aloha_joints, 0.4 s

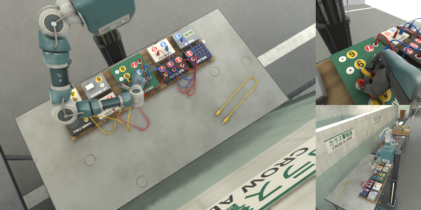R joints 45 31 -97 100 93 -68 -52, 190 -14 36, -41 -29 -86, -55 83 -2, 12, tips 18 28 106, 17 66 108, 7 44 74, -10 40 66, -21 39 60. Torso joints 870. Base. Camera 630 -91 1187, -20 12 -97, 50 86 0
[0.778, 0.545, -1.691, 1.739, 1.621, -1.187, -0.909, 0.13, 0.018, 0.028, 0.106, 0.017, 0.066, 0.108, 0.007, 0.044, 0.074, -0.010, 0.040, 0.066, -0.021, 0.039, 0.060, 0.870, 0.000, 0.000, 0.000]

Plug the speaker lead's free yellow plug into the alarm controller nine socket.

[0.778, 0.553, -1.687, 1.753, 1.621, -1.184, -0.906, 0.13, 0.016, 0.028, 0.106, 0.017, 0.066, 0.108, 0.007, 0.044, 0.074, -0.010, 0.040, 0.066, -0.021, 0.039, 0.060, 0.870, 0.000, 0.000, 0.000]
